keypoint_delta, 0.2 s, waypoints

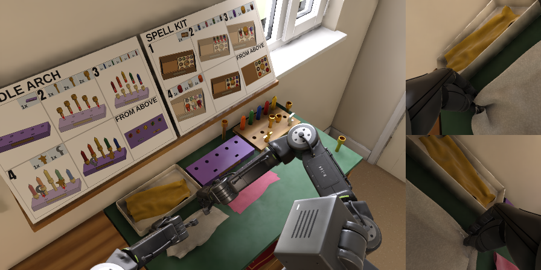R 7 1077 670, 5 100 -5, -65 7 76, 0, tips 13 31 105, 18 44 106, 3 42 106, -10 39 103, -24 40 92. L -129 1077 548, 5 100 -6, 65 -7 -76, 0, tips 12 -55 95, 18 -40 104, 4 -33 99, -11 -45 102, -23 -48 92. Base. Camera 1091, 0 72 70, 100 0 0

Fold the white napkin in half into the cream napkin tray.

R500503500t506543471i497475486m502485491r500500500l500501500 L500496500508499491494501507t501529510i499487502m499486506r500496500l500496500 B500500500
